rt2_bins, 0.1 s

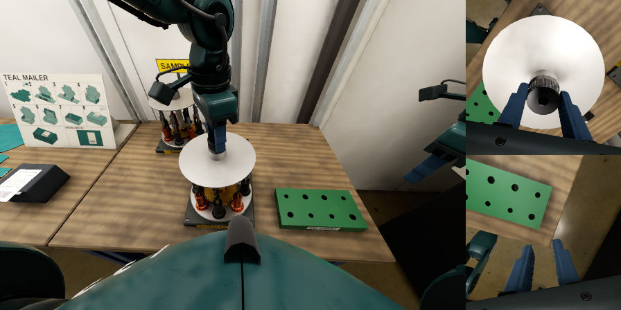R 318 -368 228, 1 0 -100, 51 -86 1, 26. L 376 52 254, 0 0 -100, 88 47 0, 39. Base. Camera 109 3 484, 69 3 -72, 4 -100 0

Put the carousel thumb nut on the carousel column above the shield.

0 128 128 128 128 128 128 196 129 128 128 128 128 128 253 128 128 128
